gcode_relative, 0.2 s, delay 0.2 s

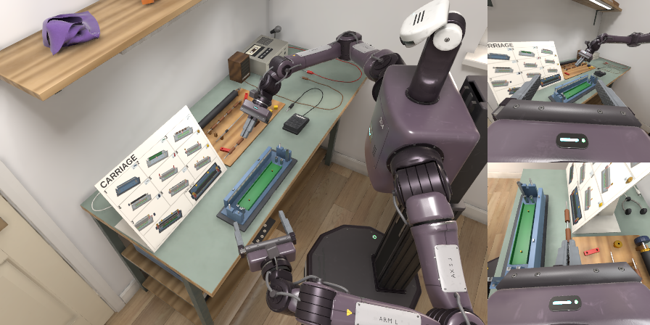R 544 -193 125, 41 65 -63, 89 -45 12, 3. L 443 276 269, 36 -93 -10, -93 -36 1, 110. Base. Camera 384 748 1032, 12 -66 -75, -99 -12 -5

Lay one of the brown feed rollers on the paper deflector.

T1 G91 G1 X-18.3 Y43.0 Z-2.3 A0.9 B1.6 C-0.1 S0.0
